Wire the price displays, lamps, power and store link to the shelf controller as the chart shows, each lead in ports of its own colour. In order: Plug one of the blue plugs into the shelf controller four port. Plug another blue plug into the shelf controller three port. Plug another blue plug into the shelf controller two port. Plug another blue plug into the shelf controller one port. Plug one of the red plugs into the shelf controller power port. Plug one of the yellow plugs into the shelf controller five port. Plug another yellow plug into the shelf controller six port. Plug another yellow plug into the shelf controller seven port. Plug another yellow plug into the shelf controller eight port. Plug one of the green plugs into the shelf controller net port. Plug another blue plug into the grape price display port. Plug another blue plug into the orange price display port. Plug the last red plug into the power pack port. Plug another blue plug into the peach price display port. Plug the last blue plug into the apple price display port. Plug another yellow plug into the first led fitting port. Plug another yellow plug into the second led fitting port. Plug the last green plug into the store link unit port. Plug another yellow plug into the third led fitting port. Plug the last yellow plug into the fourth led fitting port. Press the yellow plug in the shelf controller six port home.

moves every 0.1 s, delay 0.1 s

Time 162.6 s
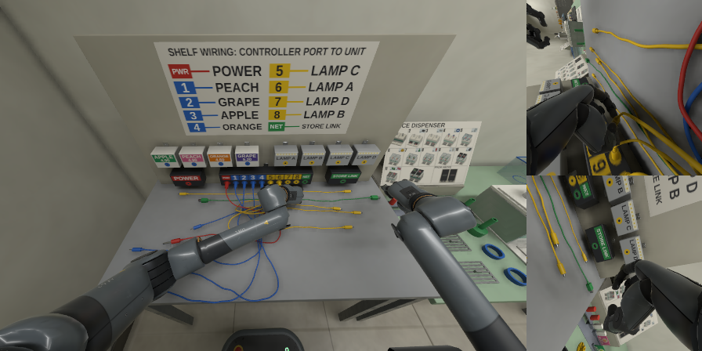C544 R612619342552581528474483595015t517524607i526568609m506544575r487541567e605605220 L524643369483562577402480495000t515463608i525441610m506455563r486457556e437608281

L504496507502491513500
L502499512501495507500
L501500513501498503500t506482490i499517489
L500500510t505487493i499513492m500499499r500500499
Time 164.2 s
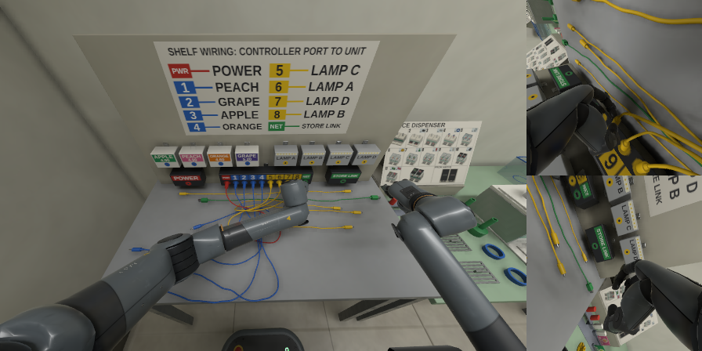C544 R612619342552581528474483595015t517524607i526568609m506544575r487541567e605605220 L525641374461554574410461481000t516463609i525441610m506455563r486457556e449602287

L501494473
L502489464500500499500t503488493i499511494
L503485460500501497500t503486492i499512493
L505490465499502492500t504484490i499514491
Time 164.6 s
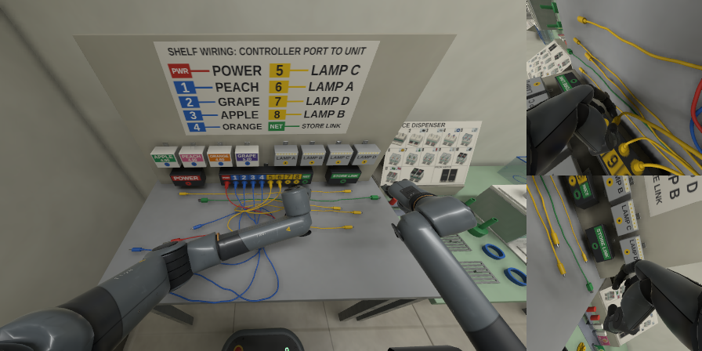C544 R612619342552581528474483595015t517524607i526568609m506544575r487541567e605605220 L526639365461554575410462481000t516463609i525441610m506455563r486457556e445606283

L507497474498504486500t505482489i499516490
L510504483498506481500t505480487i499518488
L512509490498506478500t505478486i498519487
L512511493499506477500
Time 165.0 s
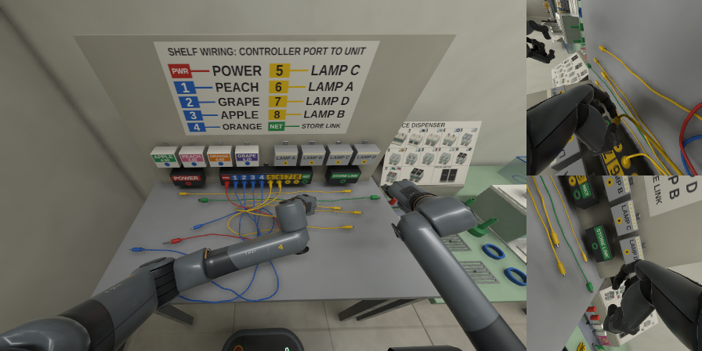C544 R612618342552581528474483595015t517524607i526568609m506544575r487541567e605605220 L530636351478562576403481487000t515463608i525441610m506455563r486457556e439612276

L511512493499507477500
L509513493499506481500
L507514495499505485500
L505516498499503490500t507480487i499518488
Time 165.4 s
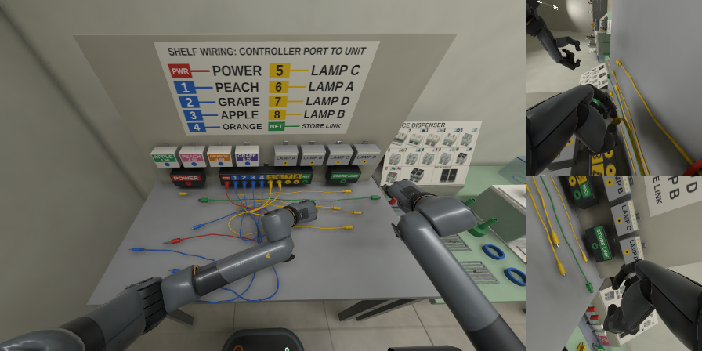C544 R612618342552581528474483595015t517524607i526568609m506544575r487541567e605605220 L536641348506565576401514496000t513463608i525441609m506455563r486457556e434617266

L502517499500501495500t506484490i499514491m500499499r500500499
L501516499t505488493i499510494
L500515500t505489494i499509495
L500511500
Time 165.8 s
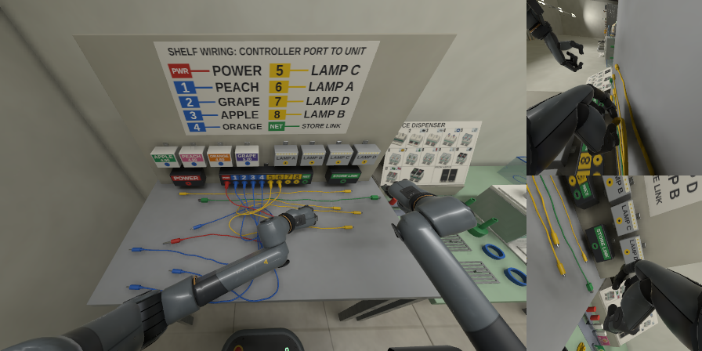C544 R612618342552581528474483595015t517524607i526568609m506544575r487541567e605605220 L538649347514565575403523498000t514463608i525441609m506454563r486457555e435619261

L500507500m500501501r500500501
L500504500
Lt504488493i499510495
Lt505486491i499512493
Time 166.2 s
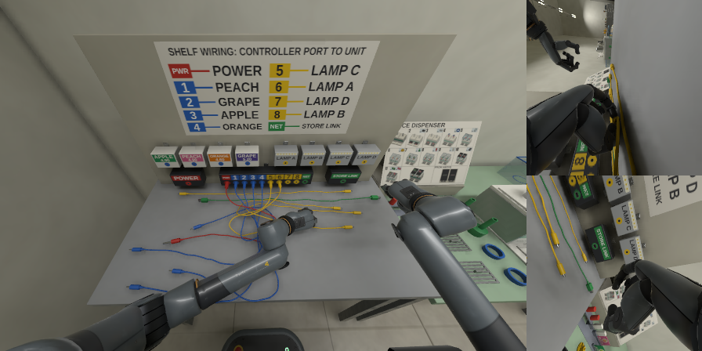C544 R612618342552581528474483595015t517524607i526568609m506544575r487541567e605605220 L538652348514564575403523499000t514463608i525441609m506455563r486457556e437620260

Lt506484490i499514491
Lt506482489i499516490
Lt507480487i499518488
Lt507478486i498519487
hold
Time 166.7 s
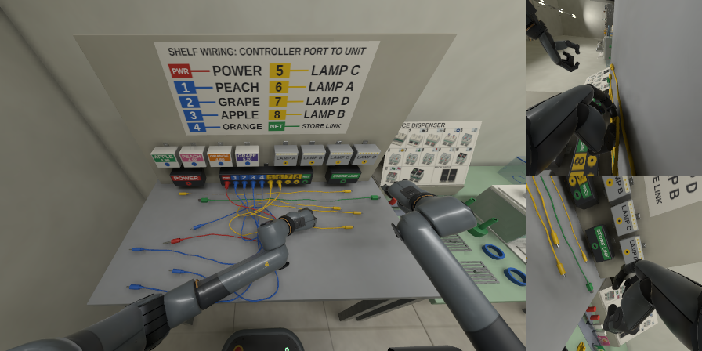C544 R612618342552581528474483595015t517524607i526568609m506544575r487541567e605605221 L538652348514564575403523499000t514463608i525441610m506455563r486457556e437620260

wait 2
Lt504488494i499511494
Lt501500500i500501500
Lt500501500i500499500
Lt500502500i500498500
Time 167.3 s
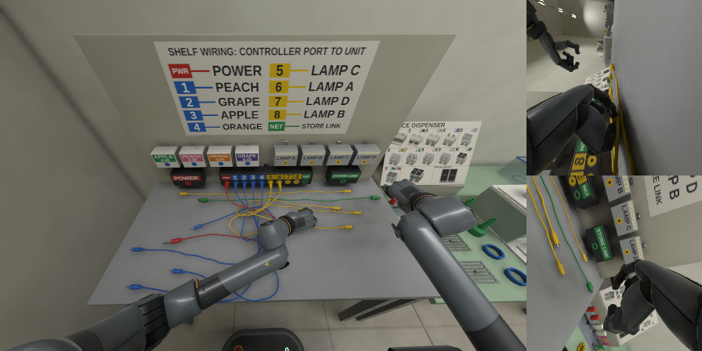C544 R612618342552581528474483595015t517524607i526568609m506544575r487541567e605605221 L538652348514564575403523499000t514463608i525441610m506455563r486457556e437620260

Lt500503500i500497500
Lt500503500i500496500
Lt502510499i501491500m500501504r500502504
Lt504513499i501488500m500500506r500501505
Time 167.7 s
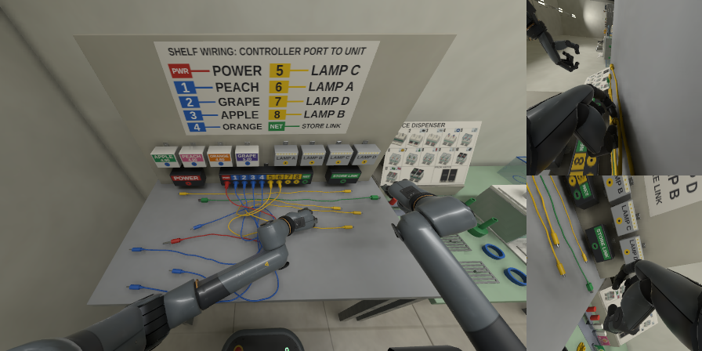C544 R612618342552581528474483595015t517524607i526568609m506544575r487541567e605605220 L538652347514564575403523498003t513466608i525439609m506455563r486457556e437620260

Lt503509500i501489500m500500506r500501505
Lt502503500i500495500m500500506r500501505
Lt503501501i500502500m500500505r500501505
Li500505500m500500504r500501504
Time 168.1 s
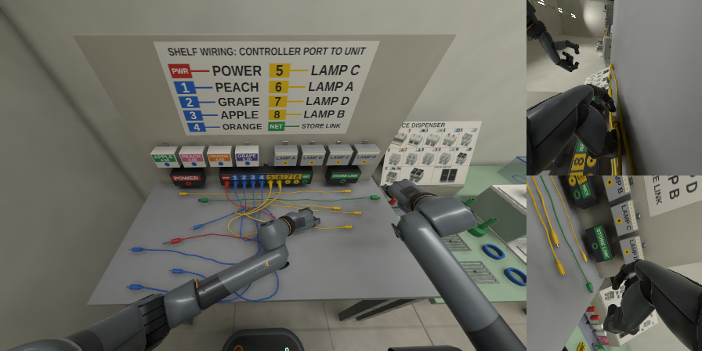C544 R612618342552581528474483595015t517524607i526568609m506544575r487541567e605605220 L538652347514564575403523498018t515476607i526427609m506456570r487458562e437620260

L499497500
L499491500t503501501
L500483500t502501500
L500479500t499500500
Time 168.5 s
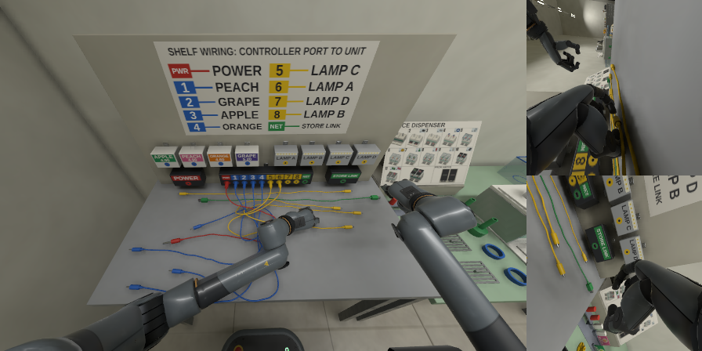C544 R612618342552581528474483595015t517524607i526568609m506544575r487541567e605605220 L538650347514565575403523498017t518477608i526431609m506456574r487460566e436620261

L500483500
L500492500t499499500
L500498500
hold
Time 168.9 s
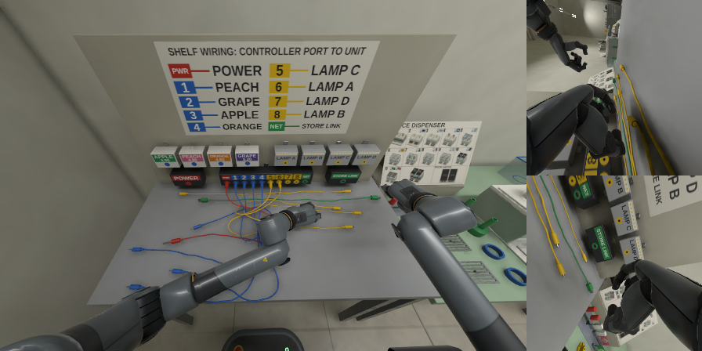C544 R612618342552581528474483595015t517524607i526568609m506544575r487541567e605605220 L538644347514564575403523498017t517477608i526431609m506456575r487460566e434618263

hold
hold
L500500500500503500500
L500500500500506500500
L499500500499510500500
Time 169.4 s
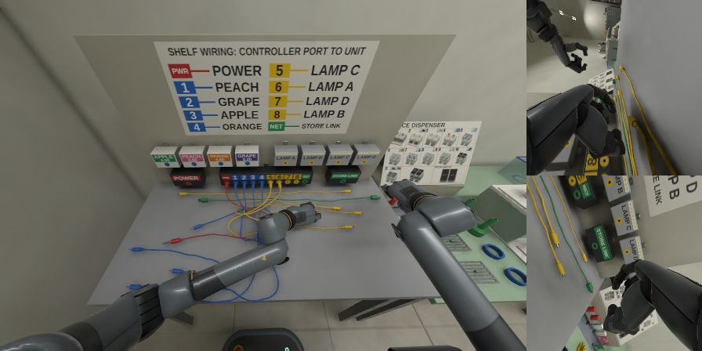C544 R612618342552581528474483595015t517524607i526568609m506544575r487541567e605605221 L538643348515564575403523500016t518476608i526431609m506456575r487460566e433618264

L499501500499514500500
L499501501500516500500
L499500501499516500500
L498500501499516500500
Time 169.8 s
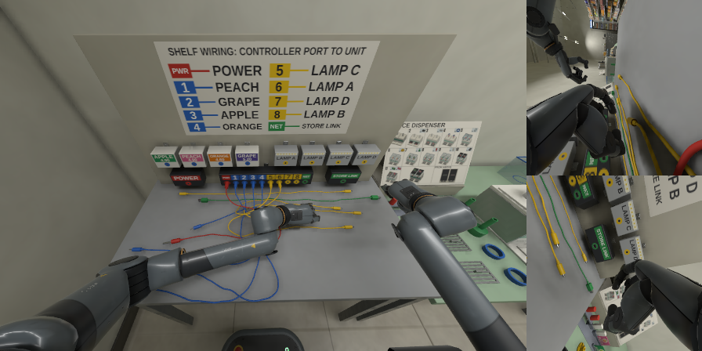C544 R612618342552581528474483595015t517524607i526568609m506544575r487541567e605605220 L538644347531564570405523522016t518476608i526431609m506456575r487460566e424608276

L498500502499517500500
L498501502499516500500
L498500503499515500500
L499500502499511500500
